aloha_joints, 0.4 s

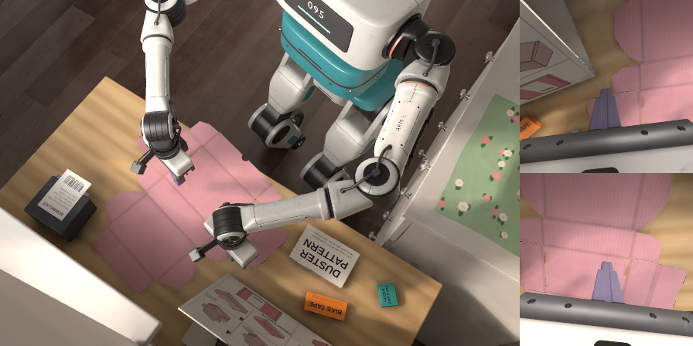R joints 82 9 -91 60 -93 80 -129, 558 -29 46, 0 9 -100, 0 -100 -9, 0. L joints 88 26 -103 61 -85 78 -145, 587 211 42, -1 0 -100, 1 -100 0, 0. Torso joints 318. Base. Camera 786 477 1338, -28 -27 -92, -73 68 2
[1.531, 0.453, -1.790, 1.058, -1.478, 1.358, -2.536, 0.00, 1.425, 0.164, -1.582, 1.052, -1.622, 1.404, -2.250, 0.00, 0.318, 0.000, 0.000, 0.000]

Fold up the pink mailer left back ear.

[1.530, 0.452, -1.791, 1.057, -1.484, 1.348, -2.534, 0.00, 1.423, 0.160, -1.580, 1.040, -1.621, 1.400, -2.271, 0.00, 0.318, 0.000, 0.000, 0.000]
